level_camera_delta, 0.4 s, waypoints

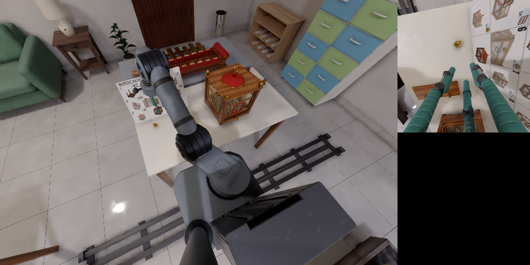R -261 707 598, 0 100 0, -84 0 54, 46. Base. Camera 872, 0 87 50, 100 0 0

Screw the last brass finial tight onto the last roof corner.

R501500500500500500500 B500556500
